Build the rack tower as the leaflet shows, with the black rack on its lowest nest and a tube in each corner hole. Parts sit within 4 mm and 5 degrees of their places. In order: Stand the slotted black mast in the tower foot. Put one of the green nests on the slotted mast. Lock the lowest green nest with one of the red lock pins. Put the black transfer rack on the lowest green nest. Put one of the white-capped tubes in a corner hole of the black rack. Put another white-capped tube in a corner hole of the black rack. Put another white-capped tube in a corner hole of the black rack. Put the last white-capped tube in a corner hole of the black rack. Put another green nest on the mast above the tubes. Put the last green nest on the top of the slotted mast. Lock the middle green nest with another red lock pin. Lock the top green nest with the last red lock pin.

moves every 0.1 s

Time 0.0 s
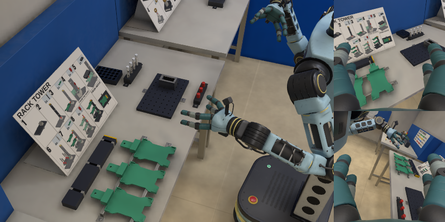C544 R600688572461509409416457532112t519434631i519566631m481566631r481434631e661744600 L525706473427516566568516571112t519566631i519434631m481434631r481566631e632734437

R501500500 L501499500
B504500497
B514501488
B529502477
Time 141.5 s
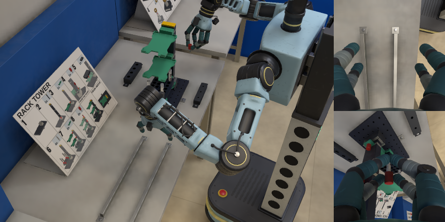C544 R529715580469592476562501422000t519494631i519507630m481513631r481485631e596704635 L492735478512594531594500465090t518553631i519447631m481447631r481553631e548707423

R479439533498474501500e487450507
R477443531498474502500e486450502
R473447528497474503500e484452496
R469452523497475503500e480452489
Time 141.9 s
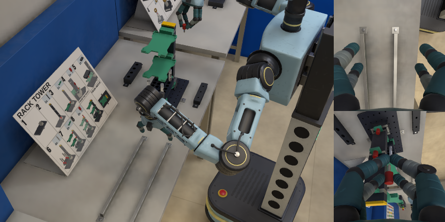C544 R521696590477591466582499443000t519494631i519507630m481513631r481485631e592688636 L492735478512594531594500465090t518553631i519447631m481447631r481553631e548707423

R467459515497478504500e478456482
R467468506498482504500e475464476
R472481494499488503500e477475475
R477491486500493502500
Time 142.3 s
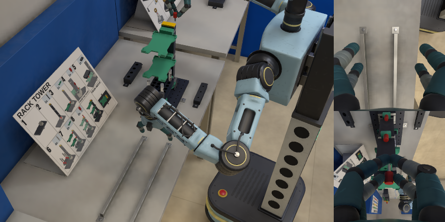C544 R510685593483589458593500463000t519494631i519507630m481513631r481485631e584675630 L492735478512594531594500465090t518553631i519447631m481447631r481553631e548707423

R485499483
R491501486
R497501492
hold
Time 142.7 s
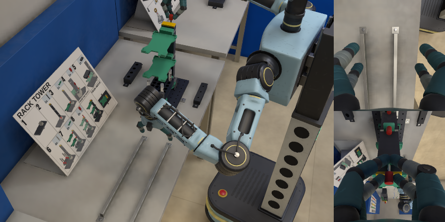C544 R506685588484589458594501466000t519494631i519507630m481513631r481485631e581673625 L492735478512594531594500465090t518553631i519447631m481447631r481553631e548708423

hold
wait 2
R501501499499500501500
R501502499
R501504499
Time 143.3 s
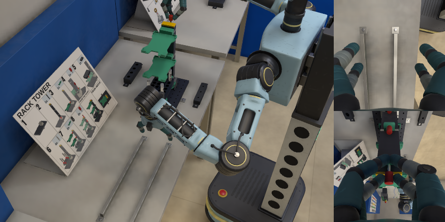C544 R506685588483589457594501465000t519494631i519507630m481513631r481485631e581674626 L492735478512594531594500465090t518553631i519447631m481447631r481553631e548708423

R500505499499500501500
R500508499
R501510499
R502512500
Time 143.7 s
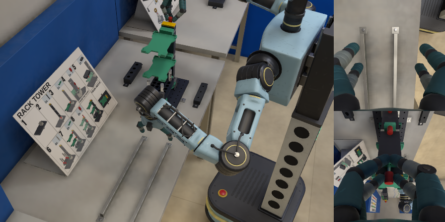C544 R505687588482588457594502465000t519494631i519507630m481513631r481485631e581675626 L492735478512594531594500465090t518553631i519447631m481447631r481553631e548708423

R502512500
R501511500
R501508500
hold
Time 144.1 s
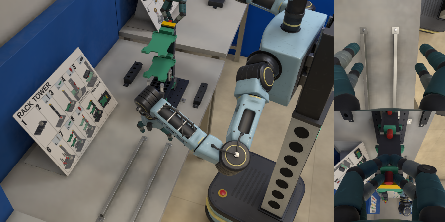C544 R505691588482588457594502465000t519494631i519507630m481513631r481485631e582678627 L492735478512594531594500465090t518553631i519447631m481447631r481553631e548708423

R502502501
hold
hold
hold
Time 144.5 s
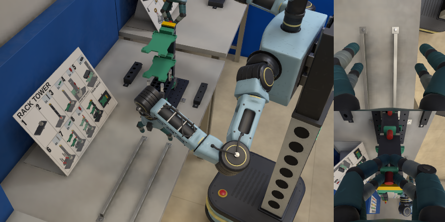C544 R505692588482588457594502465000t519494631i519507630m481513631r481485631e582678627 L492735478512594531594500465090t518553631i519447631m481447631r481553631e548708423

Rt500501499
Rt500498500i500500499m500497499r500504499
Rt500491500i500507500m500502499r500499499
Rt500487501i500512501m500506500r500496500
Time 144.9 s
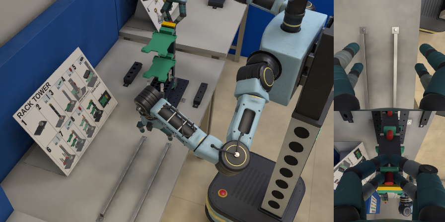C544 R505692588482588457594502465005t519489631i519510630m481514631r481484631e582678627 L492735478512594531594500465090t518553631i519447631m481447631r481553631e548708423

Rm500506500r500495500
Rm500506500
Rt500498500m500503500r500498500
hold
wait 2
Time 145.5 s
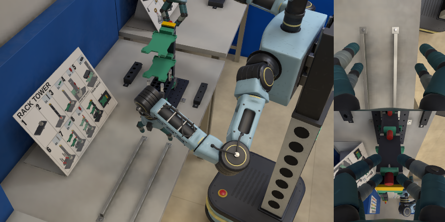C544 R505692588482588457594502465022t519481631i519519631m481520631r481480631e582678627 L492735478512594531594500465090t518553631i519447631m481447631r481553631e548708423

R502499500
hold
R502498500
R502497503
R504495506
R510494511
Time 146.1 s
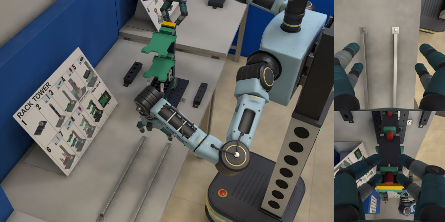C544 R506691589482588457594502465023t519481631i519519631m481520631r481480631e582678628 L492735478512594531594500465090t518553631i519447631m481447631r481553631e548708423

R519493515
R531493520
R544494524
R556497525
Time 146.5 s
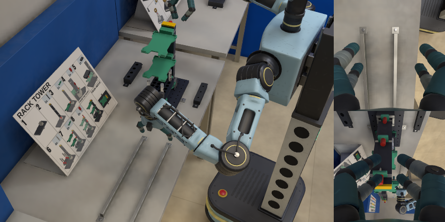C544 R513689594482588457594502465023t519481631i519519631m481520631r481480631e588679634 L492735478512594531594500465090t518553631i519447631m481447631r481553631e548708423

R564500526e550508536
R563501523e552506532
R558501520e549503526
R545501515
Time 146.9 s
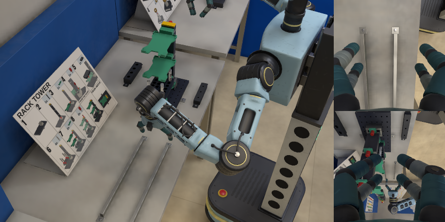C544 R535689602481588457593503465023t519481631i519519631m481520631r481480631e604682645 L492735478512594531594500465090t518553631i519447631m481447631r481553631e548708423

R533501511
R519501506
R510500503
hold
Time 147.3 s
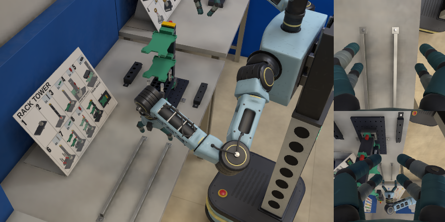C544 R541689604482588457594502465023t519481631i519519631m481520631r481480631e612683647 L492735478512594531594500465090t518553631i519447631m481447631r481553631e548708423

hold
hold
hold
hold
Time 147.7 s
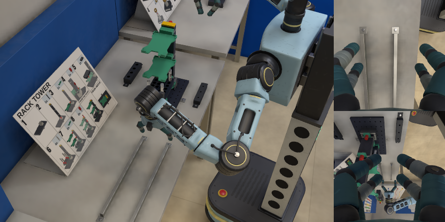C544 R541689604482588457594502465023t519481631i519519631m481520631r481480631e612683647 L492735478512594531594500465090t518553631i519447631m481447631r481553631e548708423

hold
hold
hold
hold
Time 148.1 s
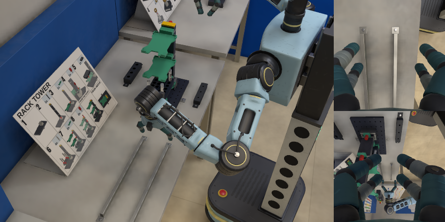C544 R541689604482588457594502465023t519481631i519519631m481520631r481480631e612682647 L492735478512594531594500465090t518553631i519447631m481447631r481553631e548708423

done
